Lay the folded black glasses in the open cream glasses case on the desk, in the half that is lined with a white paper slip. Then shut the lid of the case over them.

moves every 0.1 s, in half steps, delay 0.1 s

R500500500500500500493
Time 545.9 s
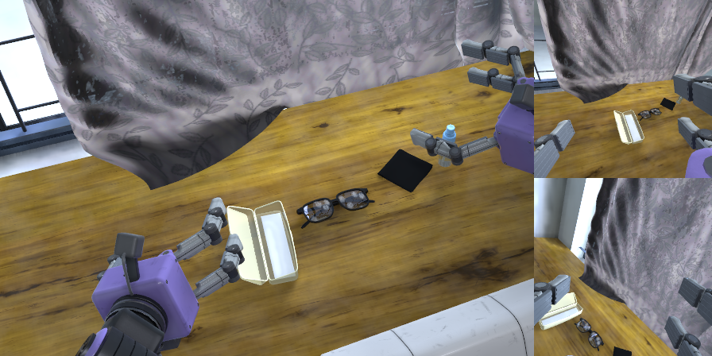C551 R546689438425521562560481578128e654734403 L459699392512538592594467501128e405741310

R490510503501500494500
R477526511504500483478
R462548518509500471500
R451570528510498463473
R447584532512496458500
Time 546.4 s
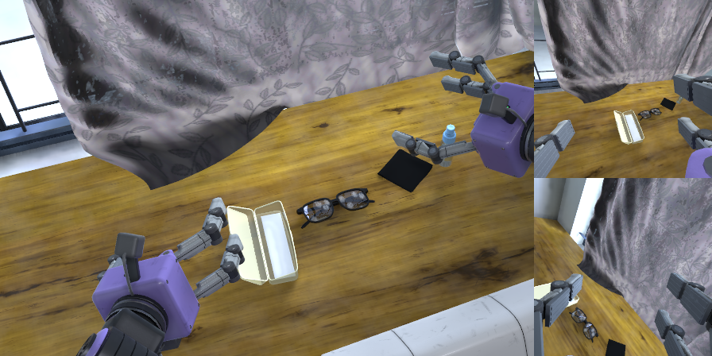C551 R541695440428528563557471577106e653728405 L459699392512538592594467501128e405741310

R448592536511494456477
R450594538507492457500
R452596538503490457476
R456598537501486456500
R460600537497484454486
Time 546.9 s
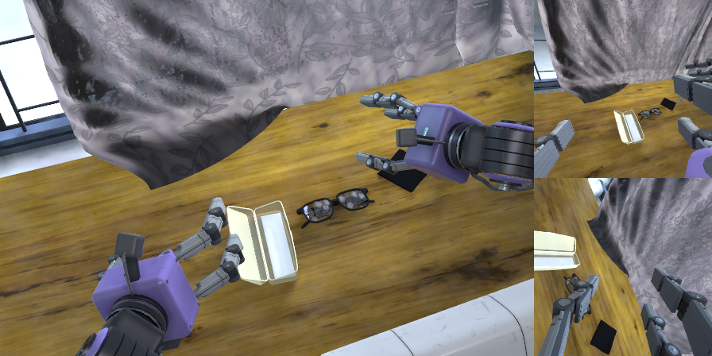C551 R526722451441553561531445577061e639728416 L459699392512538592594467501128e405741310

R462598536491482453500
R466596534483480452500
R471588531477480452500
R475578527475482454500
R480566522471482457500
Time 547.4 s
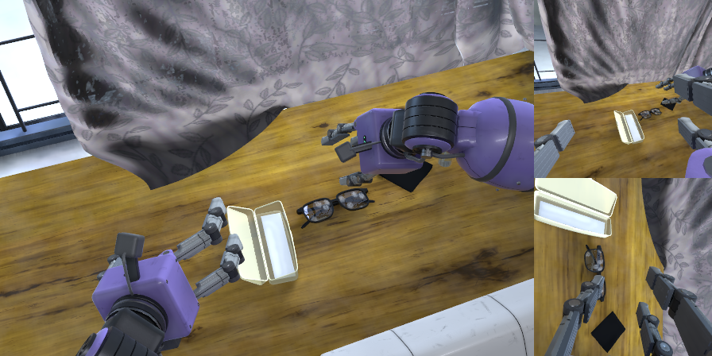C551 R517746460459580544495450586054e620731426 L459699392512538592594467501128e405741310

R484556518467482459500
R486548516466484462500
R489542513466486464500
R493530509472488469500e422468507
R494518505479492478500e450462500
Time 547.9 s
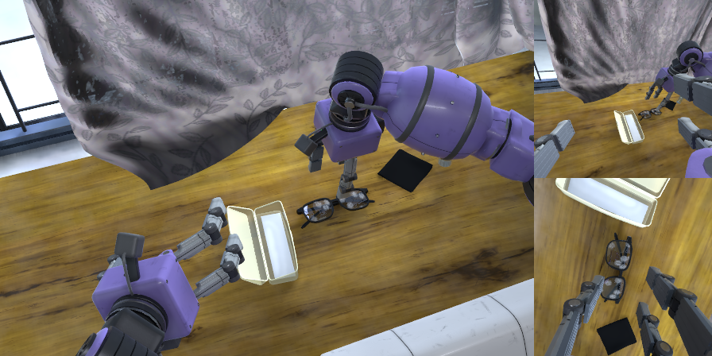C551 R513762465492599507465491593054e595728432 L459699392512538592594467501128e405741310

R498506504489496489500e472474499
R500502502
hold
hold
R500504500
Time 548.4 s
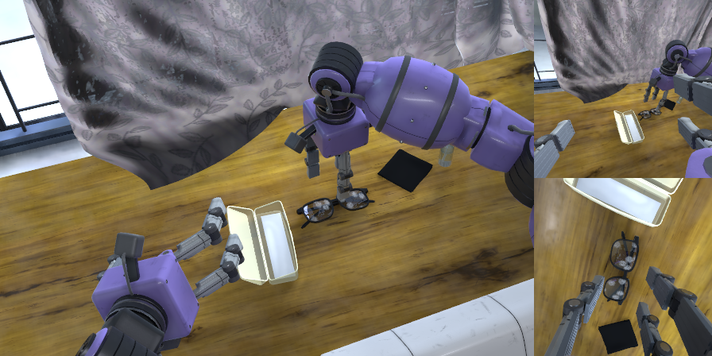C551 R512764466500600500462500593054e587722432 L459699392512538592594467501128e405741310

R500520500
R500540500
R498552500
R498552500
R500544500
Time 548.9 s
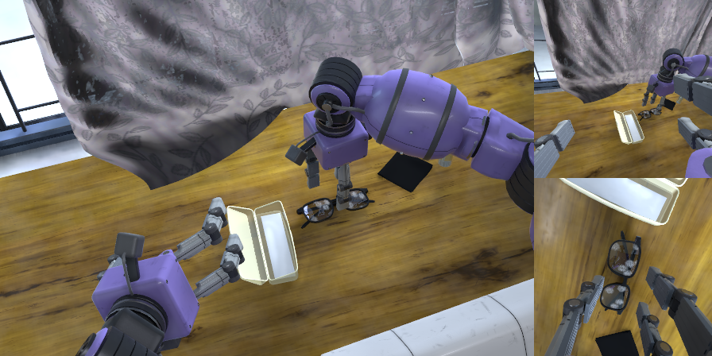C551 R512773466500600500462500593054e588726432 L459699392512538592594467501128e405741310

R500530500
R500516500
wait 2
R500500500500500500477
hold
R500500500
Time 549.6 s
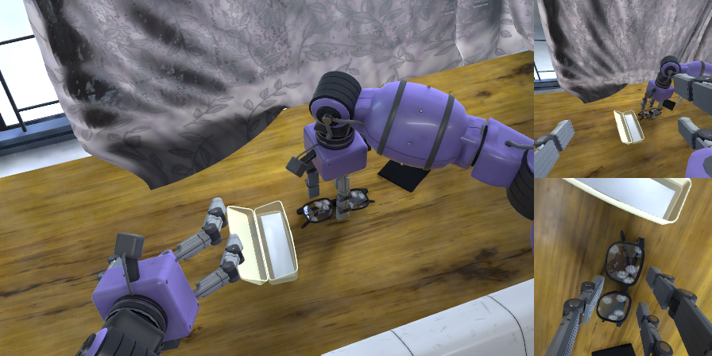C551 R512779466500600500462500593054e588730432 L459699392512538592594467501128e405741310

hold
hold
hold
hold
hold
R500500500500500500497
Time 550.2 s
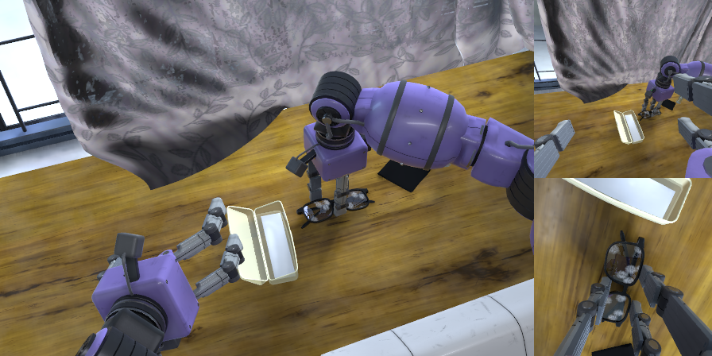C551 R512779466500600500462500593033e588730432 L459699392512538592594467501128e405741310

R500500500500500500497
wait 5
R500476500
R500452500500498500500
R493434495500492500500
R489434489500484500500e486456500
R480456484500474502500e492458497
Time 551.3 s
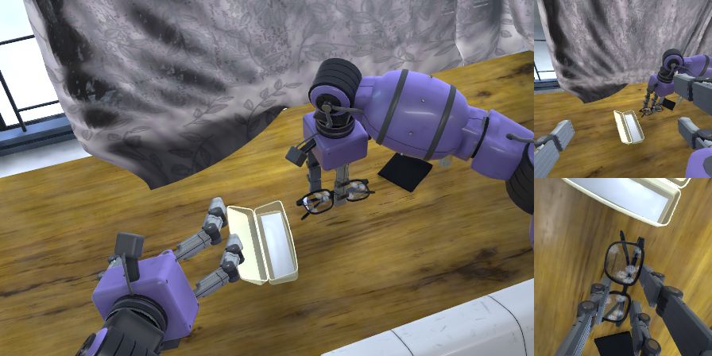C551 R512770466500600500460500592033e587725432 L459699392512538592594467501128e405741310

R476484481500466502500e494478497
R474498481500464504500
R476502481500464502500
R474498481500464502500
R474500479500464504500
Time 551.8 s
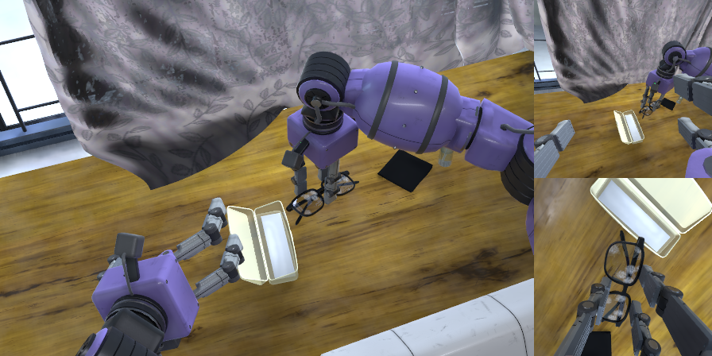C551 R506764461498600500434498575033e584720431 L459699392512538592594467501128e405741310

R476500481500466504500
R476500481500466502500
R474500481500464502500
R474500479500464504500
R476500481502466504500
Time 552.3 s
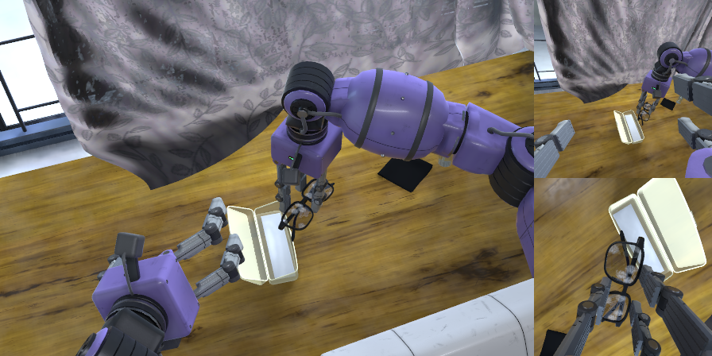C551 R499764456495600499415496552033e580720431 L459699392512538592594467501128e405741310

R476500481502466504500
R474500481502464504500
R474500481502464504500
R476500481502466502500
R475498479502466502500
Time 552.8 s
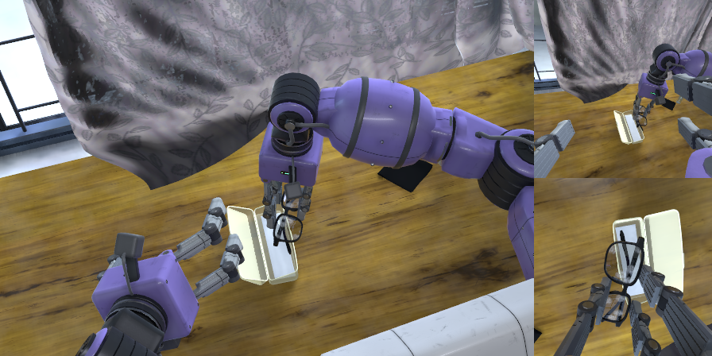C551 R492764450492600499402493520033e576721431 L459699392512538592594467501128e405741310

R474500481502466504500
R476500483502468504500
R482500486500474502500
R487498489500482502500
hold
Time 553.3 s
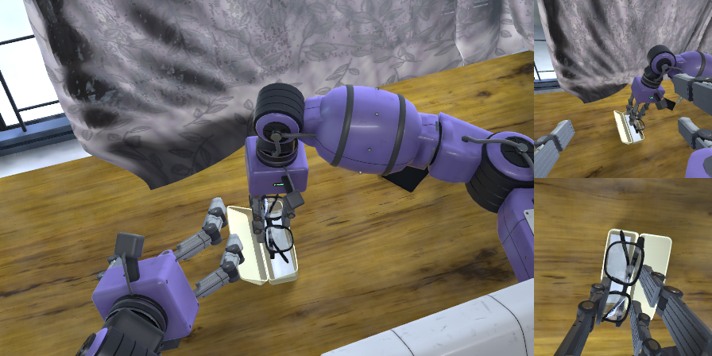C551 R485764445490600498402490486033e572721430 L459699392512538592594467501128e405741310

hold
R500500500500500500500
hold
R500504500
R500516504
R501532506500498500500
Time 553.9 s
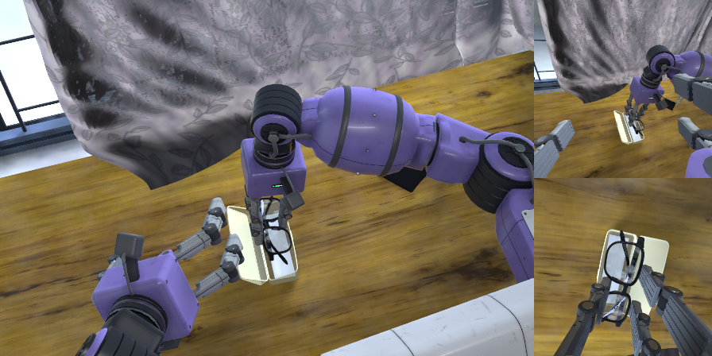C551 R484764444490599498402490482033e571721430 L459699392512538592594467501128e405741310

R501542506
R500546504500498500500
R498536502
R500524500
R500518500
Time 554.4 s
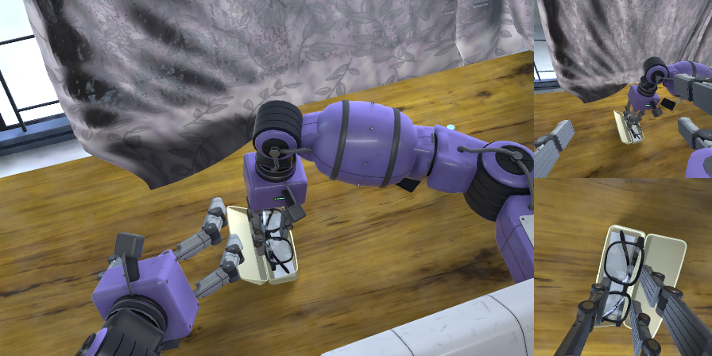C551 R484774446490599498402490481033e572727430 L459699392512538592594467501128e405741310

R500516500
R500510500
hold
hold
hold
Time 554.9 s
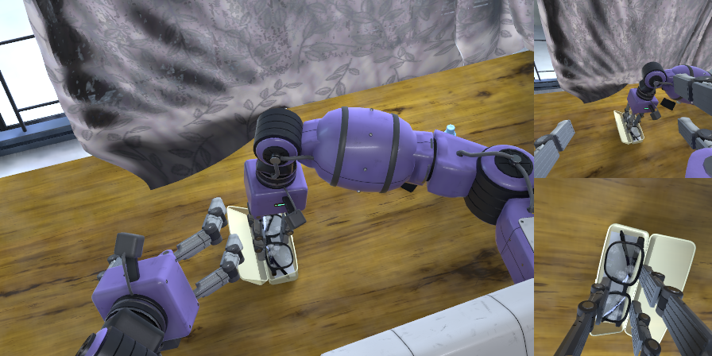C551 R484778446490599498402490481033e572729430 L459699392512538592594467501128e405741310

R500500500500500500505
hold
hold
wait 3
R500498500
R500488500
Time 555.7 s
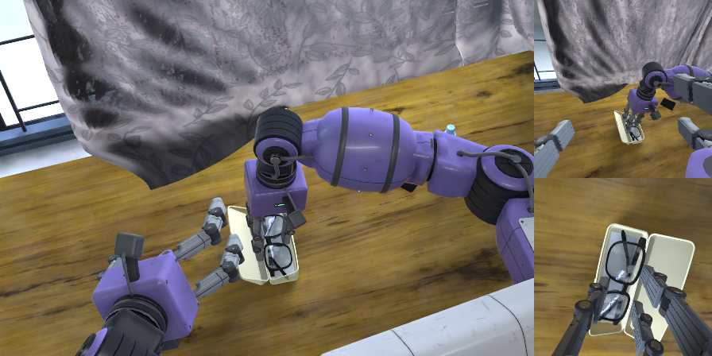C551 R484778446490599498402490481038e572729430 L459699392512538592594467501128e405741310

R498478500
R496468498
R492464497500500500534
R488474497500500498500
R486488498500500498540
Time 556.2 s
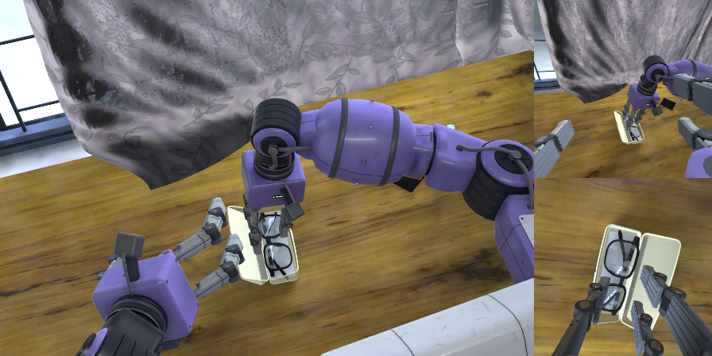C551 R483772445490599498402490481038e571725430 L459699392512538592594467501128e405741310

R486496498500500498540
R488498497502500498540
R492500497502500500540
R498500500500500500536
hold
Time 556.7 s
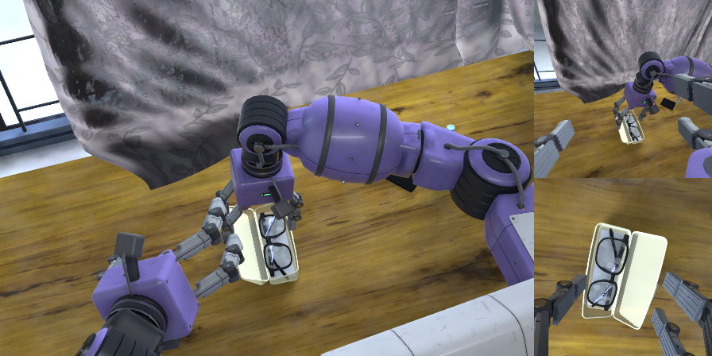C551 R480769444491600499402491481106e566723429 L459699392512538592594467501128e405741310

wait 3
R500500500
hold
hold
R500522500
R502546500
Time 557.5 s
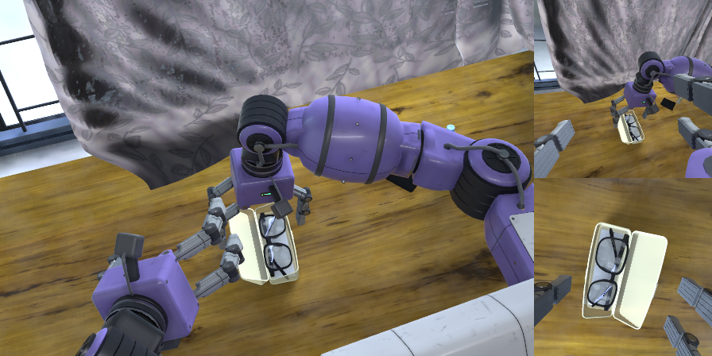C551 R480769445492600498402491481126e566723429 L459699392512538592594467501128e405741310

R502556500
R500548500500500500486
R500524500
R504498500500500502474
R506482501498500514500
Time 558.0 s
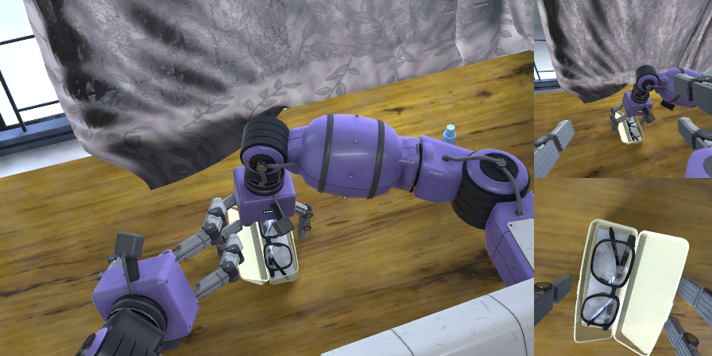C551 R480780445492600498402491481126e567730429 L459699392512538592594467501128e405741310

R510480503493500529467
R515482504492500535500
R519488504494500533490
R519500504493500531490
R517490506491500531478
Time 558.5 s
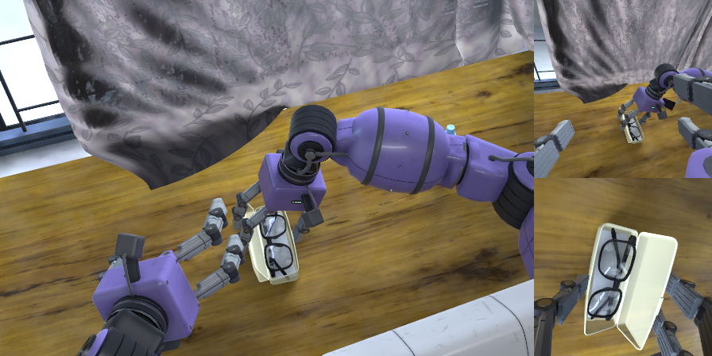C551 R483775445465593494408465482092e583734431 L459699392512538592594467501128e405741310

R521490504491500531500
R523494504493500531466
R523502504495500527500
R521502506495500527486
R521502506495500525500
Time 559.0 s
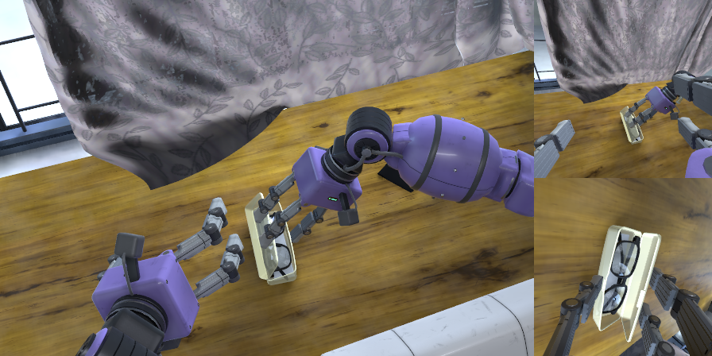C551 R489774446440579489422439484055e603744429 L459699392512538592594467501128e405741310

R521504504494500521490
R517506504496500517489
R515508504497500510485
R512508501
R510510501
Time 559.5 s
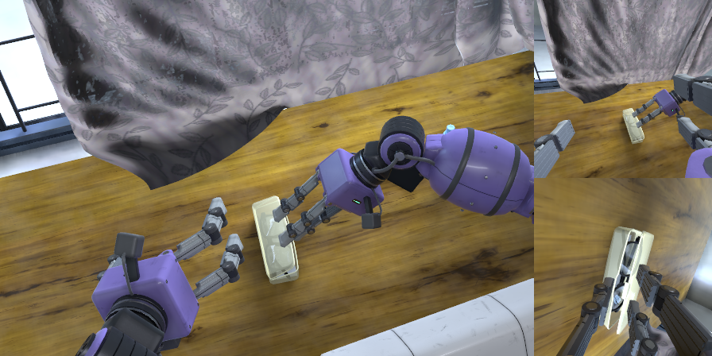C551 R494775448429568486433427487025e614752424 L459699392512538592594467501128e405741310

R506508501502500496500
R504508502501500494500
R502506502
R500506500
hold
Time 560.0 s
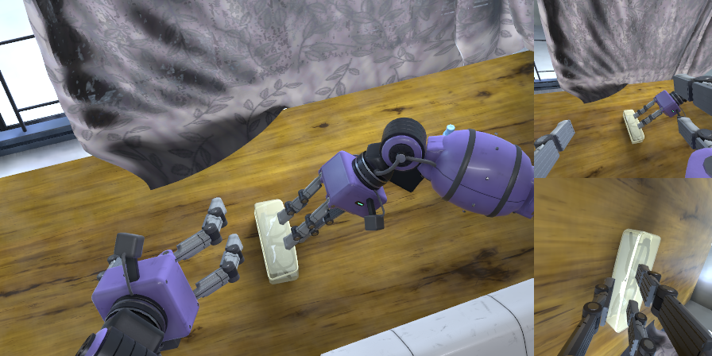C551 R496777448430570486431429487025e614752424 L459699392512538592594467501128e405741310

hold
hold
R508482501500500498519
R521458504500500498536
R529430507
R533418506500498500540
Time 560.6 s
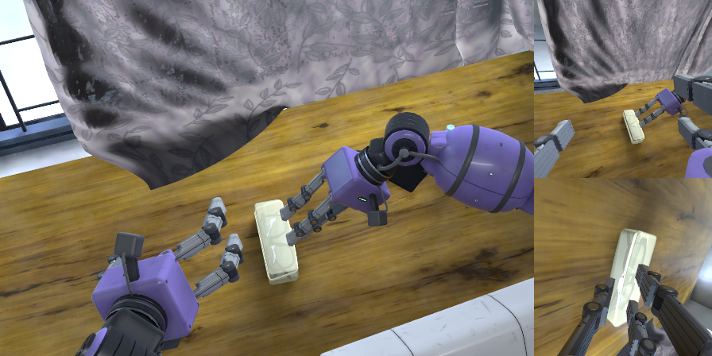C551 R498773448431571487430429487025e616750424 L459699392512538592594467501128e405741310

R535410508500498500540
R533414508500500500540
R527430505500500500540
R519454504500500500540
R508478501500500500540
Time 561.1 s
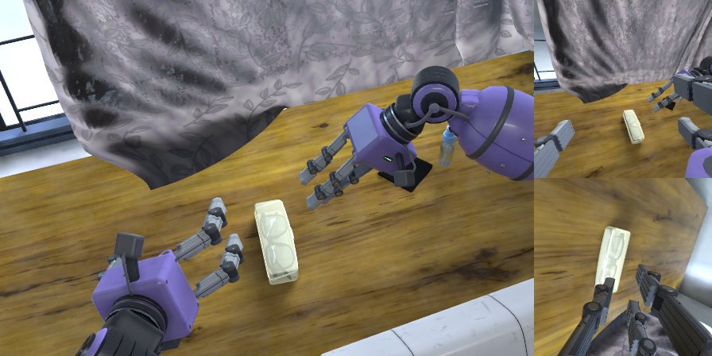C551 R507751450431571486431429486027e620739425 L459699392512538592594467501128e405741310

R500492502500500500540
hold
hold
hold
hold
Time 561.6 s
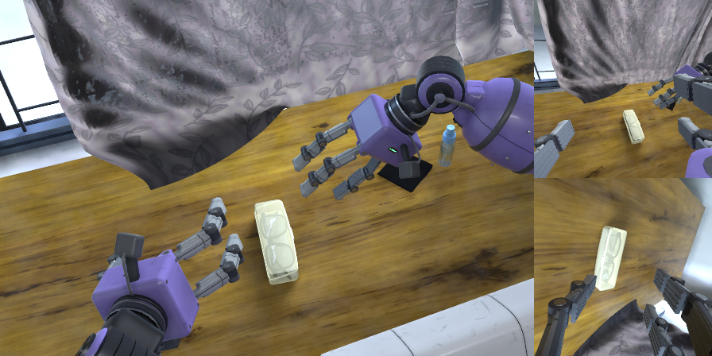C551 R508748450431571486430429486080e620737425 L459699392512538592594467501128e405741310

hold
hold
hold
hold
hold
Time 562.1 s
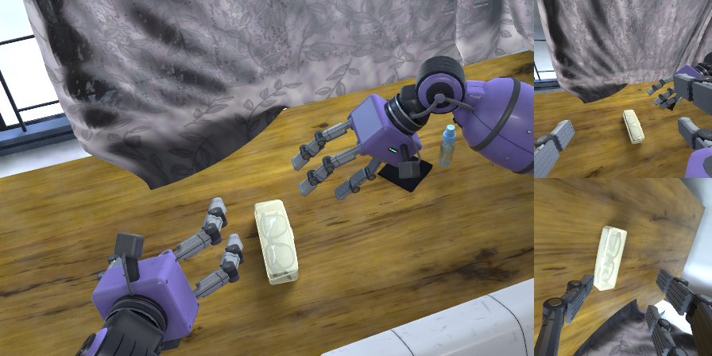C551 R508748450431571486430429486080e620737425 L459699392512538592594467501128e405741310

hold
hold
hold
hold
hold
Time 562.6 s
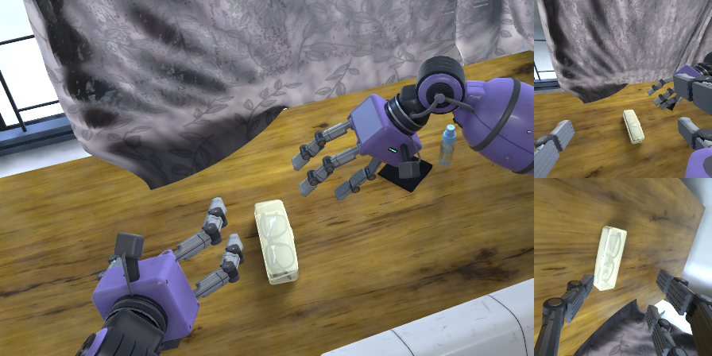C551 R508748450431571486430429486080e620737425 L459699392512538592594467501128e405741310

done
